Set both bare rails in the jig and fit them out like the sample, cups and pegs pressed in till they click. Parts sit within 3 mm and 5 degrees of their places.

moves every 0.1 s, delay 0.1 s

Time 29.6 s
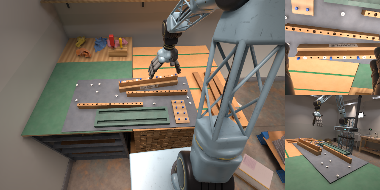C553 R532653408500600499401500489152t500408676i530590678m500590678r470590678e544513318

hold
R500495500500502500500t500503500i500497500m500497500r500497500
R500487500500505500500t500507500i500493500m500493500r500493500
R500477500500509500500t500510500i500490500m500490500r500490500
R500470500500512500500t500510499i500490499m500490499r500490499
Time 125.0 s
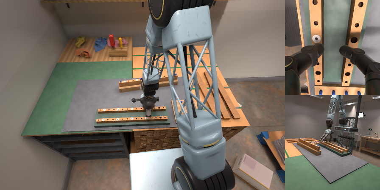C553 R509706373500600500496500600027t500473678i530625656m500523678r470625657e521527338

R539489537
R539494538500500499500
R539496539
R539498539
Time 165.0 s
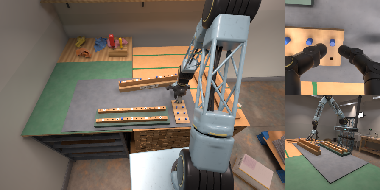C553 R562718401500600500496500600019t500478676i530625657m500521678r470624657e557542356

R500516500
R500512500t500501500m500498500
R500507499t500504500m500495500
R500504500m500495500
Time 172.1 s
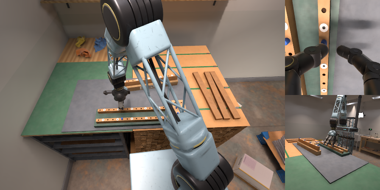C553 R462708386500600500496500600016t500479675i530613666m500519677r470613666e490539336

R500509501i500509493r500511492
R500509500i500506495r500507494
R500511500t500498501i500504497
Rr500502498
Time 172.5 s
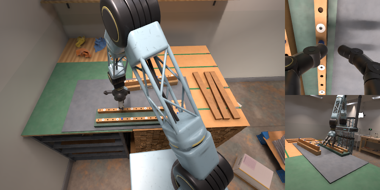C553 R461710386500600499496501600017t500480674i530622659m500520678r470622660e489540338

Rt500496503i500502499r500504497
R500510501
Rt500495503r500502498
R500509501t500495504
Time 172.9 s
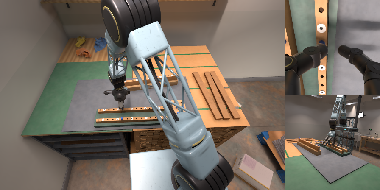C553 R461710386500600498496502600017t500480674i530624657m500520678r470624657e489540338

R500504501t500494504
R501499501
R508496500
R517494500t500496502
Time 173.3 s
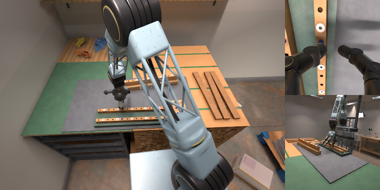C553 R462709386500600499496501600020t500477677i530624657m500520678r470624657e491539337

R534493501t500498501
R549496501t500502499
R557498502t500503498
R558500502i500500499
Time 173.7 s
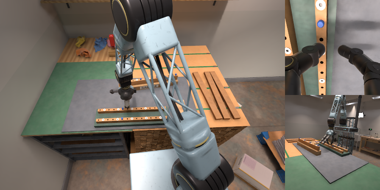C553 R481707387500600500496500600021t500476677i530624657m500520678r470624657e501535338

R557501502
R556502502i500501499
R557502502
R558502502
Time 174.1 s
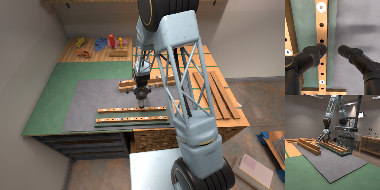C553 R504707387500600500496500600019t500477676i530625656m500520678r470624657e516532343

R558502502
R557502502
R557503502
R557503502
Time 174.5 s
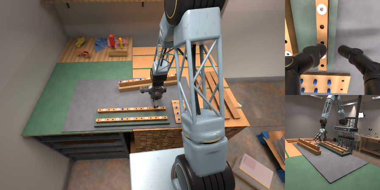C553 R528708388500600500496500600019t500477676i530625657m500520678r470624657e533532346

R557503502
R557503501
R557504501
R557506502
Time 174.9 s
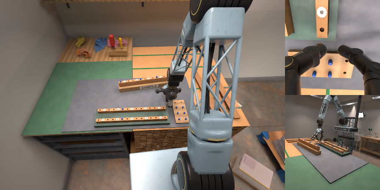C553 R549709388500600500496500600019t500477676i530625657m500520678r470624657e550533347

R556509502
R552512502
R538513501
R523513500
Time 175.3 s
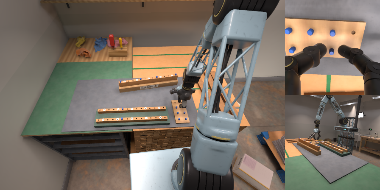C553 R572714389500600499496501600019t500477676i530625657m500520678r470624657e565537350

R509509500
hold
R500500500
hold
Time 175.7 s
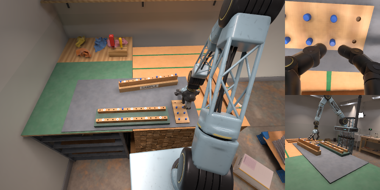C553 R575717389500600499496501600019t500477676i530625657m500520678r470624657e567539351

R500501500
R500507500
R500514500
R500515500
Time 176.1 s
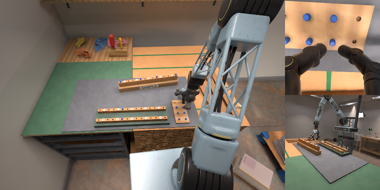C553 R576718389500600499496501600019t500477676i530625657m500520678r470624657e567541353

R500512500t500502500m500498500
R500507499501500500500t500506500m500495500
R500504500m500495500
Rt500505500m500495500
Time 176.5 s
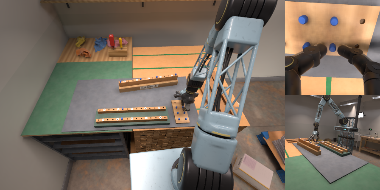C553 R576723389500600500496500600012t500481676i530625657m500517678r470624657e568544355

Rt500506500m500495500
Rt500502499i500499501m500497499
Rt500504498i500495504m500492497r500496504
R500500500t500506497i500493506m500489495r500493506
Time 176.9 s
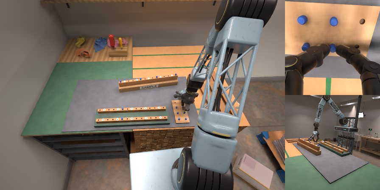C553 R576723389500600500496500600009t500483676i530624658m500515679r470624658e568544355

R499494499i500493506m500489495r500493506
R497486498t500508497i500492506m500488495r500492506
R485480490i500492506r500492506
R472478480i500492506r500492506
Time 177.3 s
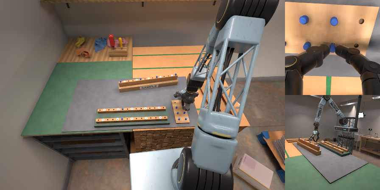C553 R574719388500600500496500600008t500483676i530615664m500514678r470616664e566539352

R462479474i500492505r500492505
R458480471i500492505m500488495r500492505
R456482470i500492505r500494504
R456483469i500492505r500493504
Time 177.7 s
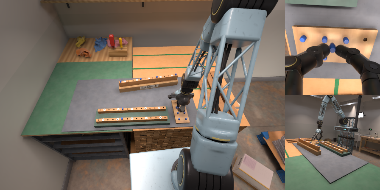C553 R556710376500600501496499600007t500484676i530605671m500514678r470605671e552530343

R455487468
R457492470i500496502r500498501
R468501478r500498501
R481508487
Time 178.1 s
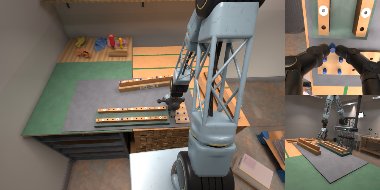C553 R540706364501600501496499600007t500484676i530599675m500514678r470601674e539525338

R492508495i500499500
R498503498
Ri500498501r500498500
Ri500497501
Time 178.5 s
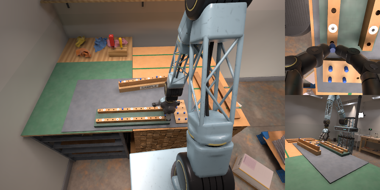C553 R537708362500600500496500600007t500484676i530597675m500514678r470599675e538526339

Rr500498501
Rr500497501
hold
hold
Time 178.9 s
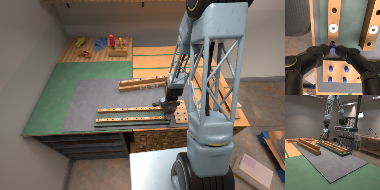C553 R537708362500600500496500600007t500484676i530594676m500514678r470595676e538526339

R500502501
R500504501
R500505501
R500504500
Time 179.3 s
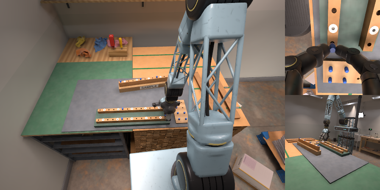C553 R537709363500600500496500600007t500484676i530594676m500514678r470594676e538527341

R500504500
R500504500
R501503500
hold
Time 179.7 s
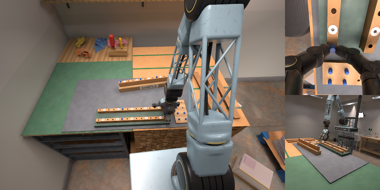C553 R537711363500600500496500600007t500484676i530594676m500514678r470594676e538528342

hold
hold
R500503499t500514494i500504498m500478490r500504498
R500506499t500523489i500505498m500465481r500505498
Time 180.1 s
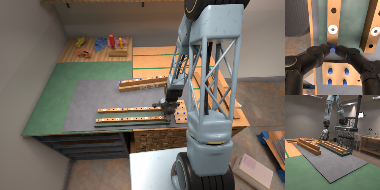C553 R538711363500600500496500600007t500484675i530595676m500514678r470595676e538528342

R500509499t500527486i500503499m500460476r500503499
R500510499i500499500r500499501
R500510499i500497501
R500511499i500497501r500497501
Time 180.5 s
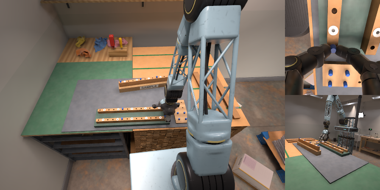C553 R538714363500600501496499600005t500486674i530596675m500514677r470597675e538530345

R500510499
R500509499t500519491m500469485
R500504499t500507497m500489496r500501500
R500500499t500499500i500501500m500500501
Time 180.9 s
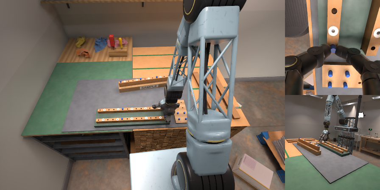C553 R538714363500600501496499600005t500485675i530595676m500514676r470595676e538530345

R500500499r500501500
Rm500500499
Rt500500499m500500499
Rt500497499m500502499
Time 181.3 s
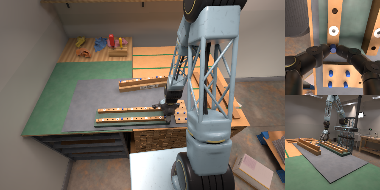C553 R538713362500600500496500600010t500483675i530597676m500517677r470596676e538530344

Rt500497500
R500498501t500497500
R499489502
R499480505i500506497r500507497
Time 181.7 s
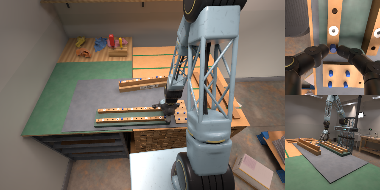C553 R537712362500600500496500600014t500481674i530597676m500518677r470596676e538529342

R499483510t500498501i500516491m500501501r500517490
R499492515t500498501i500517490m500502501r500517490
R499500515t500497501i500516489r500515490
R499504510t500498501i500514490r500513490
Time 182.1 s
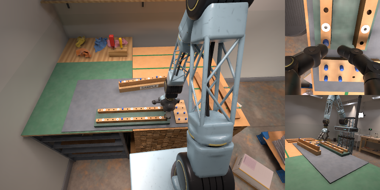C553 R537707368500600500496500600017t500479675i530613666m500519677r470614666e538526339

R500507503i500511492r500510492
R500509500r500507494
R500509500
R500511500i500501499
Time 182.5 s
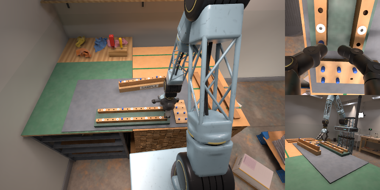C553 R537709369500600499496501600016t500480674i530622659m500520677r470624658e538528342

Rt500497502i500502498
R500510502
Rt500495503i500503497
Rt500494504
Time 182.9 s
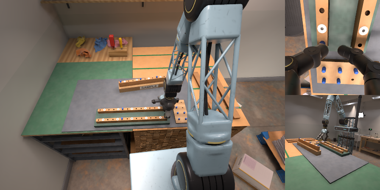C553 R537710369500600498496502600016t500480674i530622659m500520677r470624657e538528343

R500509502
R500504502t500493504
R501499502t500493504
R507496502
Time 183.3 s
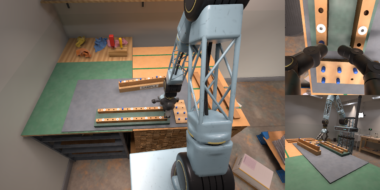C553 R537709369500600499496501600019t500477676i530622659m500520677r470624657e538528341

R516495503t500495503
R531497506t500499500
R545502509t500502499
R552508511t500504498
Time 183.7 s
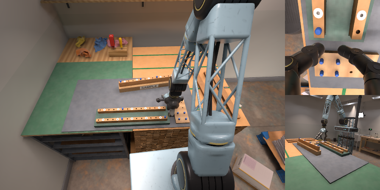C553 R549708371500600500496500600022t500474678i530622659m500520677r470624657e547527341

R553511511t500503498
R552513510
R548513510
R536513507
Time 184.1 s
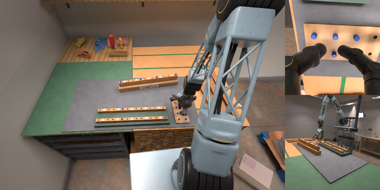C553 R572714376500600500496500600019t500477676i530622659m500520677r470624657e564533345

R522512504
R509508502
R503503500
hold
